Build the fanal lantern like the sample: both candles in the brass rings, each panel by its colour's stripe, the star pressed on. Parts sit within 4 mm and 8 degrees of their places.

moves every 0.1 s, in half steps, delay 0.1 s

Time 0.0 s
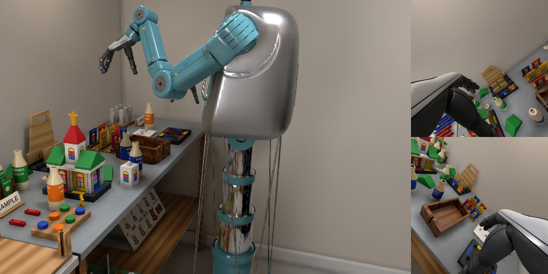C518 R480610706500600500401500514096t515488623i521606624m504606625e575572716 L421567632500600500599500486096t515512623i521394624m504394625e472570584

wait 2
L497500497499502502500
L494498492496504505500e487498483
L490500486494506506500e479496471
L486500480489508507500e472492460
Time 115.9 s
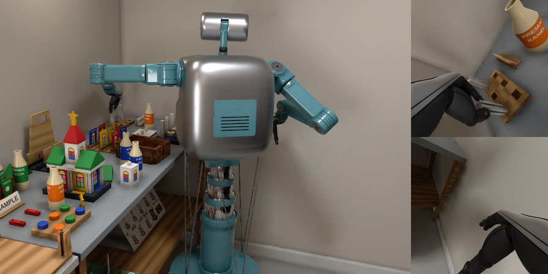C518 R594670757502600491477509597096t515488623i521606624m504606625e632620673 L379646787475597508470500405005t516468624i516440625m506456570e388581692

L500474500
L502476501m500500497
L502484501
Lm500500497
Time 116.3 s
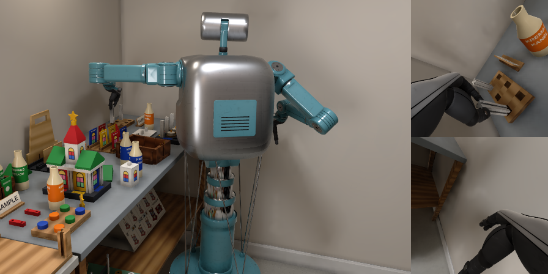C518 R594670757502600491477509597096t515488623i521606624m504606625e632620673 L379640787475597508470500404005t516468624i516440625m506456567e388580691

hold
Lm500500497
hold
L500492500
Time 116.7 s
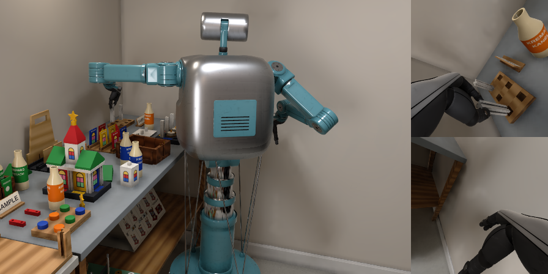C518 R594670757502600491477509597096t515488623i521606624m504606625e632620673 L379640787475597508470500404005t516468624i516440625m507456564e387580691

L500480500
L502456501500502500500
L504430499498506499500
L509408499498514499500
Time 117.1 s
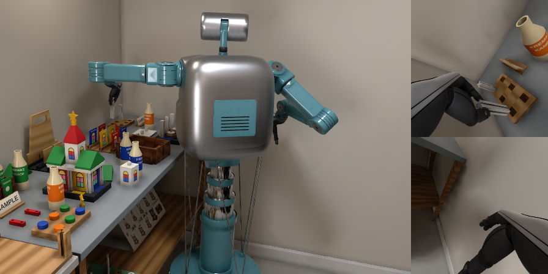C518 R594670757502600491477509597096t515488623i521606624m504606625e632620673 L380633787475597508469500405005t516468624i516440625m507456563e387579691

L516396497496520499500
L529396496496524499500e502466507
L544400497496528499500t500492498i501508498m500499500
L561414494494532498500
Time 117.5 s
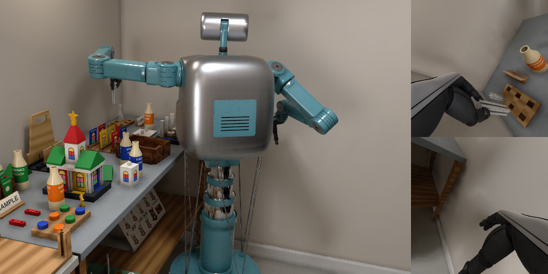C518 R594670757502600491477509597096t515488623i521606624m504606625e632620673 L386609787477597510453498412005t515468624i516440625m507456563e388571692

L582436491494534500500t501491498i502510497
L596460488494534500500
L605482485494536500500t501490497
L607494481494536500500
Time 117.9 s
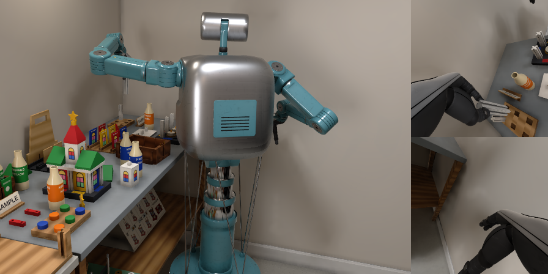C518 R594670757502600491477509597096t515488623i521606624m504606625e632620673 L403600784480597511434495425005t515468624i516440625m507455563e388569694

L604502476494538500500e503494510
L603502469494538498500e504492512
L600500464496538501500e504494512
L597500460496538501500e506496519
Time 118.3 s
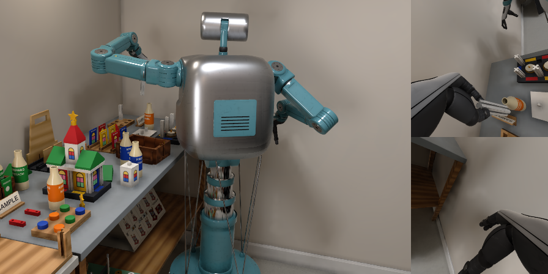C518 R594670757502600491477509597096t515488623i521606624m504606625e632619673 L425599779482598513416492446005t515467624i516440625m507455563e389568697

L594500457494538500500e506494519
L593500453493538502500
L595500449495538502500
L594506445495536502500
